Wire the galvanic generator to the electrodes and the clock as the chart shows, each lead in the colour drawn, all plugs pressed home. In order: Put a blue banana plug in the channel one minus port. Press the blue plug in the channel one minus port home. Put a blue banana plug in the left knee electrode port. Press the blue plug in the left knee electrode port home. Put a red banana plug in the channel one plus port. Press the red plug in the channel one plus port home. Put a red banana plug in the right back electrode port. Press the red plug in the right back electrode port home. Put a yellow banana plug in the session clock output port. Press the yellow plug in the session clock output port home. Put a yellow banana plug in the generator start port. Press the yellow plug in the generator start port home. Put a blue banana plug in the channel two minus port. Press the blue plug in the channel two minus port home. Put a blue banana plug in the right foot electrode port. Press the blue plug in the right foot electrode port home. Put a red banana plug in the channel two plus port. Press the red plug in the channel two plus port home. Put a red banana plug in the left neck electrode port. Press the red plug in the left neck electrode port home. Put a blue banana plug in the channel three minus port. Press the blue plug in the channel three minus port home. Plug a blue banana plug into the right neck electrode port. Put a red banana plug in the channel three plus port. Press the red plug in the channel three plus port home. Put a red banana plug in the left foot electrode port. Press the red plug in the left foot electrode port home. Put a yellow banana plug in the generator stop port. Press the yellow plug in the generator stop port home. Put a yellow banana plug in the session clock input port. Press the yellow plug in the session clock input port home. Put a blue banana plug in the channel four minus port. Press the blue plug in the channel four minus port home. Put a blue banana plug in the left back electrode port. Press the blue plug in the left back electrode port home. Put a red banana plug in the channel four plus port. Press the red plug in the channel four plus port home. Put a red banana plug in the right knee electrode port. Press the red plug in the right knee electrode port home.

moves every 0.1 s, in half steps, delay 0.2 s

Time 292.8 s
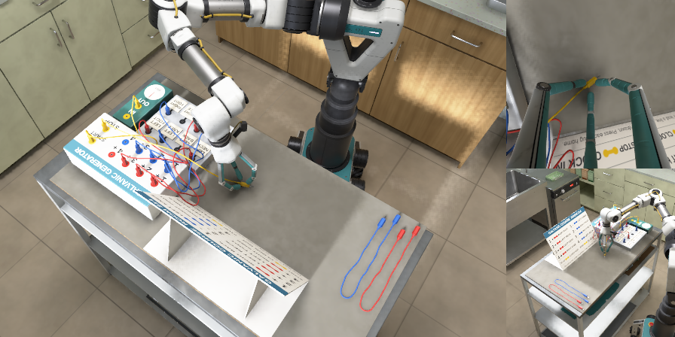C556 R492780424526597496533487406023t500483700i515509700m484509699e443694513

R506508500
R506506502
hold
hold
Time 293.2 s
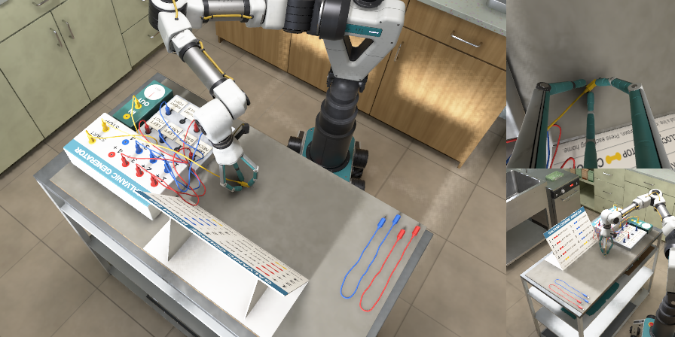C556 R493782425526597495531487406023t500483700i516509699m484509699e443695513

Rt500503500m502499500
Rt500506500m504498500
hold
Rt500506500m504498500
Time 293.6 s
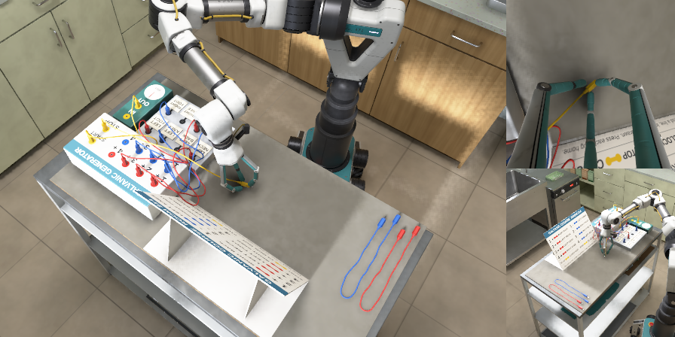C556 R493783425526597495531487406021t500484700i515509699m485508699e443695513

Rt500501500m504498500
Rt500502499i498499499m502499499
Rt500503498i496498499m503498498
hold
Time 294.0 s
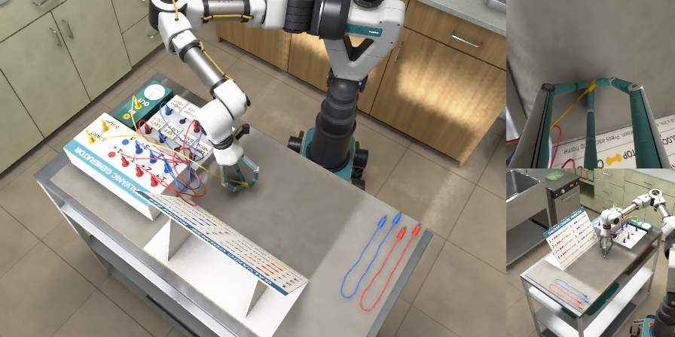C556 R493783425526597495531487406016t500488700i516509699m488507700e443695513

hold
hold
R504482501t500507498i491494498m508495497
R504460501497496501500
R502432501494488504500t500508498i491494497m509494497
